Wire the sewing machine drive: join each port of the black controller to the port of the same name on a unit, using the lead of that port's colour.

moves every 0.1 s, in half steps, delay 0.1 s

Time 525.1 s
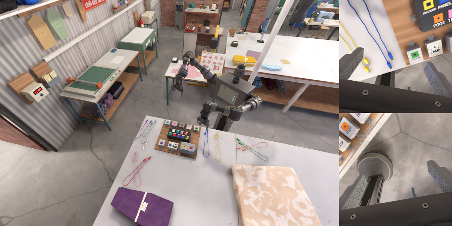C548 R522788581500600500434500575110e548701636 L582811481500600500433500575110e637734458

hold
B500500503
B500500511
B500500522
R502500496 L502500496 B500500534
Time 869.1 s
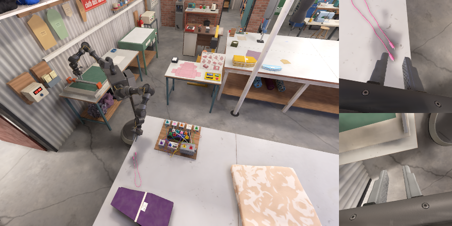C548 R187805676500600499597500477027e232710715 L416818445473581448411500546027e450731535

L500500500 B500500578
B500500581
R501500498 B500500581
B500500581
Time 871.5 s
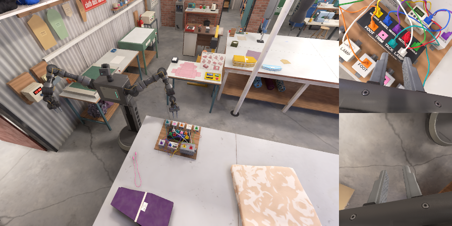C548 R189805524501600499586500551027e195710582 L514818512516581444404500473027e478731600

B567501510
B566501512
B561501511
B554500507
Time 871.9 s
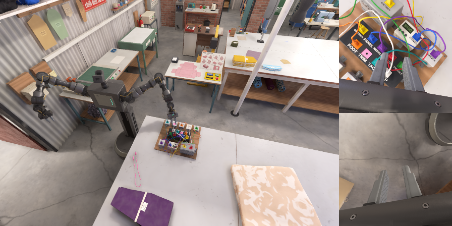C548 R185805490501600499585500553027e189710549 L510818490518581445405500470027e471731577

B547500506
B537500506
R501498507 B528500506
B516500503
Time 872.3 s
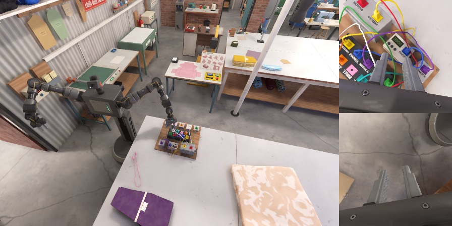C548 R182805467501600500584500555027e185710527 L507818473519581445405500468027e466731559

hold
hold
hold
hold
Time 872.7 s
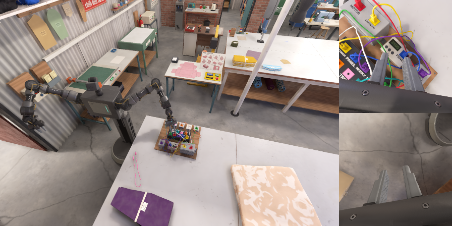C548 R182805463501600499583500555027e184710522 L507818470519581445405500467027e465731556

hold
hold
hold
hold
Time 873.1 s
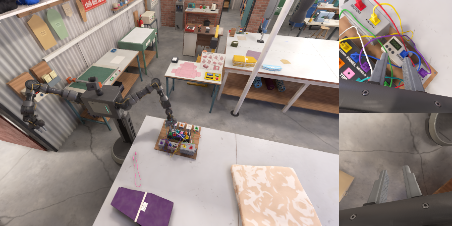C548 R182805463501600499583500555027e184710522 L507818470519581445405500467027e465731556

hold
hold
hold
L483508490507496503500
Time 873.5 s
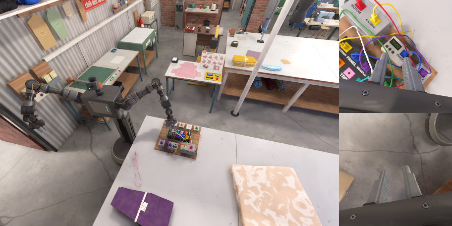C548 R182805464501600499583500555027e184710522 L507818470519581445405500467027e465731556

L461518479514490507500
L435532465523484511500
L413542454531480515500
L398546440534480521500
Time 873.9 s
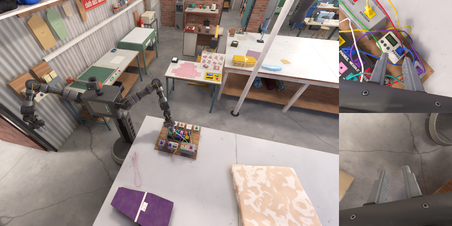C548 R182805464501600499583500555027e184710522 L500821467519586453408499462027e467728549

L390542432532482526500
L388534424522486528500
L391526422512492530500
L389526421510498531500
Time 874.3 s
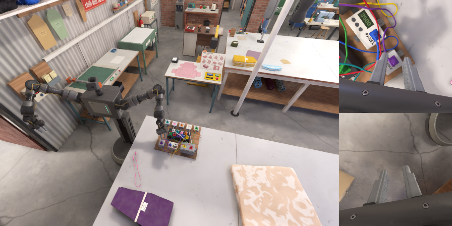C548 R182805463501600499583500555027e184710522 L480829454509596473413494450027e474729526

L389530425510504531500
L389542432515512529500
L393550440518518526500
L419544461516516518500
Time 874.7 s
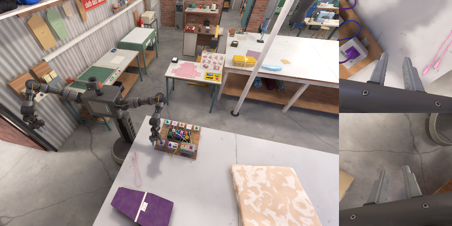C548 R182805463501600499583500555027e184710522 L458835439489597481415480451027e478743508

L451526481511510510500
L470512493509508504500
L475508497510508502500
L474510494510506502500
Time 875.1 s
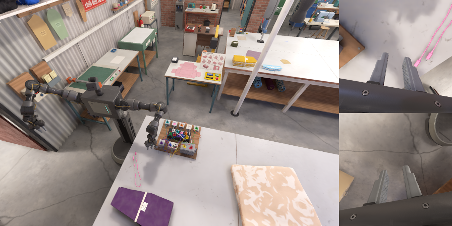C548 R182805463501600499583500555027e184710522 L446842434478597492413477456027e479758496

L475514492509506504500
L475514492509506504500
L474514494509506504500e491542467
L472510493509506504500e489530462
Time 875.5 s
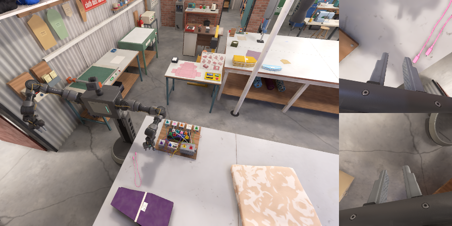C548 R182805463501600499583500555027e184710522 L441844433476597499412477459027e478767489

L471510495510506502500e488514461
L475508497511506501500e488500461
Re500500500 L479506499511506501500e487488463
L482502500513506502500e488488465
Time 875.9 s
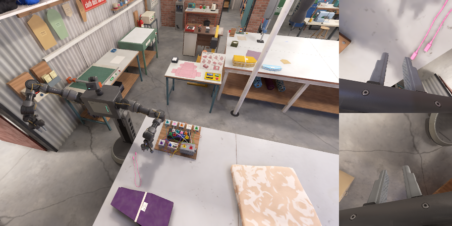C548 R182805463501600499583500555027e184710522 L435846432474596507411478461027e475771482

L482502500511506501500e489488464
L481504502512506499500e484494464
L479504501512506499500e483490465
L479504501513504502500e484494464
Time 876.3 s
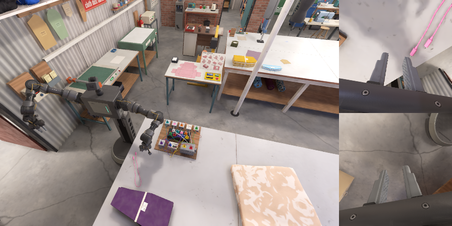C548 R182805463501600499583500555027e184710522 L432847432474595515409481463027e472769475

L480504500511504501500e484492468
L481504502511506501500e483492465
L482504500511506501500e482492463
L479504501513506502500e479494466
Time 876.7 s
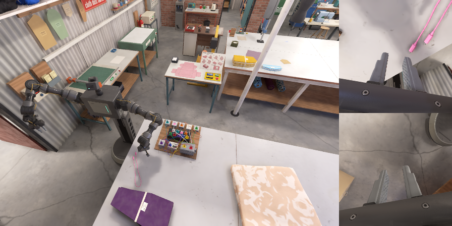C548 R182805463501600499583500555027e184710522 L428848432474594523408484465027e469767469

L475506501515506501500e474492457
L445510503534512498500e432486406
L412516507555520497500e373480353
L406542506558520494500e339494344
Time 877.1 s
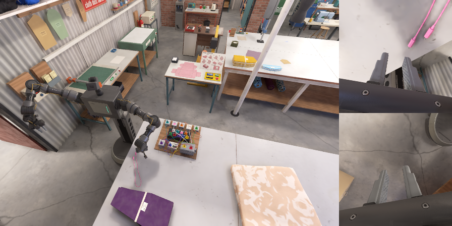C548 R182805464501600499583500555027e184710522 L422849432475590537406487468027e462765458

L424564502547516494500e344518377
Re500500500 L457570502526508497500e392536429
L485556504510504498500e443536466
L501532507502500501500
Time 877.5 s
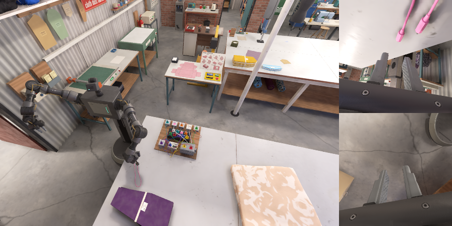C548 R181806463501600500583499555027e185711522 L406860432484574566403500476027e433768433

L506520507
hold
hold
hold
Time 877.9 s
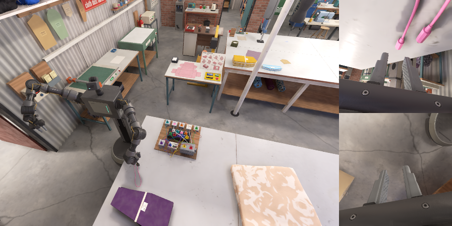C548 R182805463500600499583500555027e184710522 L407864434483573566403500476027e431771432

L500498500
hold
hold
hold
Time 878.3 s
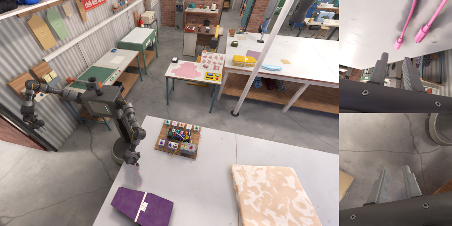C548 R182805463501600499583500555027e184710522 L407864433484573566403500476027e431771432

L500498500
hold
hold
hold
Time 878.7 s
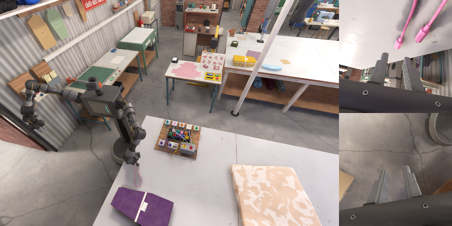C548 R182805463501600499583500555027e184710522 L407864433484573566403500476027e431770432

L497518512500502500500
L492536523
L491548524
L493544514498502499473
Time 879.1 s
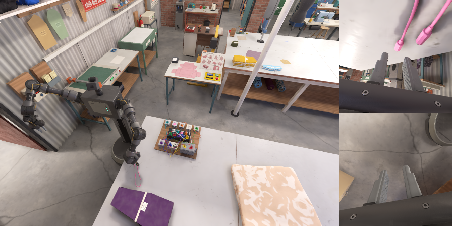C548 R182805463501600499583500555027e184710522 L406867435484573567403500477027e432773433

L497528505
hold
L500502500
hold
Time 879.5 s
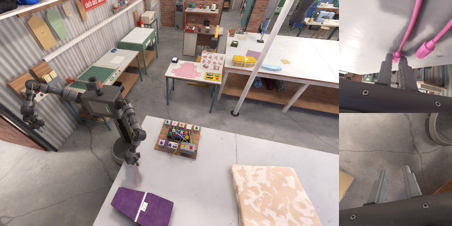C548 R182805463501600499583500555027e184710522 L405873437485573566402500478013e431777433

hold
L500498500
L501480503
L505456509501498503500
L517434530499496511500
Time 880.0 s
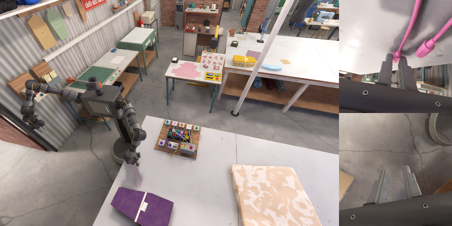C548 R182805463501600499583500555027e184710522 L405872437485573566402500478012e432776433

L533424556495494520500e608446571
L553428585493492530500
L566438604491490538500
L574450615489490537500
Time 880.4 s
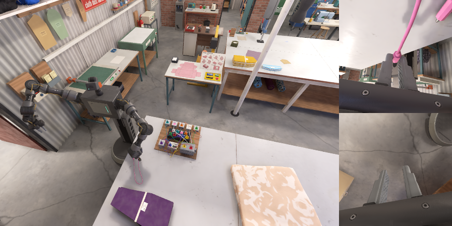C548 R182806463501600499583500555027e184710522 L411858447475573563404489475012e450767446

L573458608487490532500
L553470579488494521500
L532482549492496512500
L519492529496498505500
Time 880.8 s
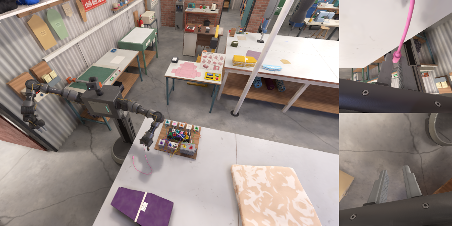C548 R182805463501600499583500555027e184710522 L424850467455571554411465471012e473766478

L519494525496498503500
L521494526496498505500
L522492528496498505500
L522492528496498505500e513504548
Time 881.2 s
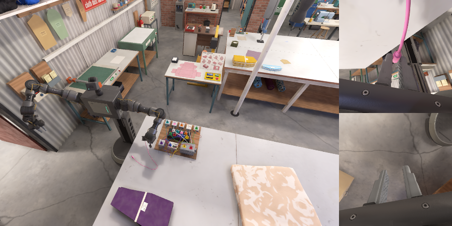C548 R182806463501600499583500555027e184710522 L428848472452571551412462471012e477768488

L525492532494498504500e514498555
Re500498500 L546488553487494505500e517468586
L572482581480492504500e514436624
L597472604474492503500e508398646
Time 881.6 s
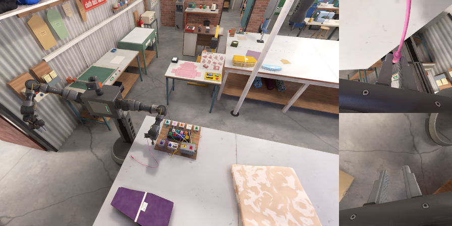C548 R182805463501600499583500555027e184710522 L433847479448572547414457471012e480768499

L616466615470492499500e492370642
L611464606472496493500e477376609
L605468592475500488500e470400592
L607466582475504484500e466420586
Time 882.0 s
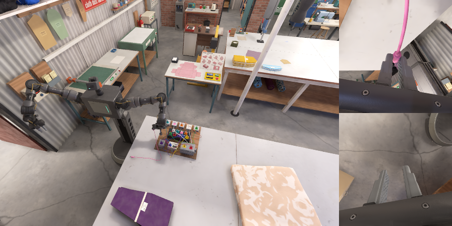C548 R182805464501600499583500555027e184710522 L453842499446579530416452475012e479747525

L611468579474506481500e463434582
L614470576474510476500e465448570
L620470574473516472500
L624472565474524466500
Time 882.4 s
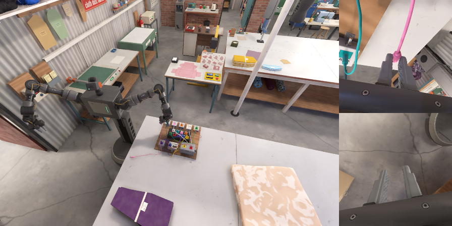C548 R182805463501600499583500555027e184710522 L475835514458589517410459487012e472733540

L626474556474530461500
L620480541477532460500
L611484533477532460500
L588488524480528468500
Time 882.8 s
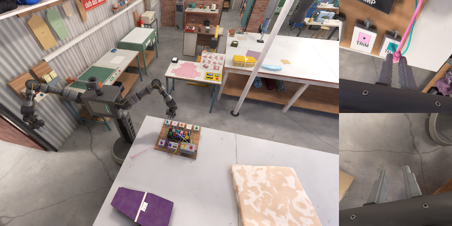C548 R182805463501600499583500555027e184710522 L499830526482598506402482509012e466726550

L562492518486520478500
L534498507493512488500
L513500500
hold
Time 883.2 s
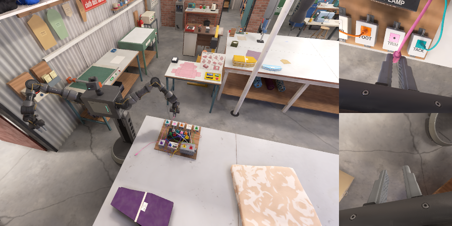C548 R182805464501600499583500555027e184710522 L513828530499600497403500525012e463726556

hold
hold
hold
hold
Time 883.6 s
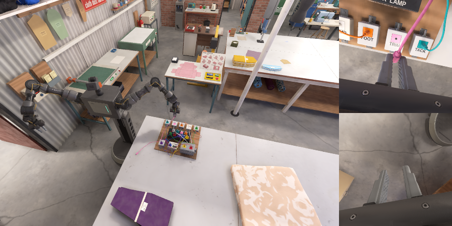C548 R182805463501600499583500555027e184710522 L513828530500600497403500525012e463726556

L498502499
L496502498
hold
hold
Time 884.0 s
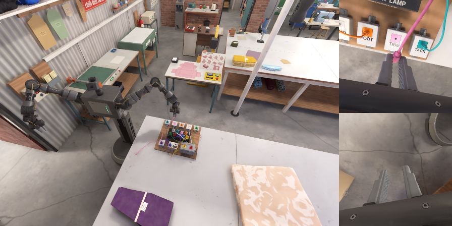C548 R182805463501600499583500555027e184710522 L513828530499600497403500525012e463726556

hold
L500506500487500505500
L500512500472500509500
L500518500453500511500
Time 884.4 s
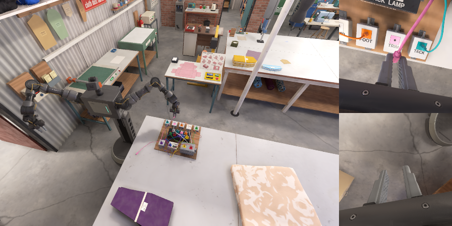C548 R182805463501600499583500555027e184710522 L512829529498600492403500525012e463727557

L502522501442500515500
L500524500434500517500
L501528498431500518500
L499542497437500516500
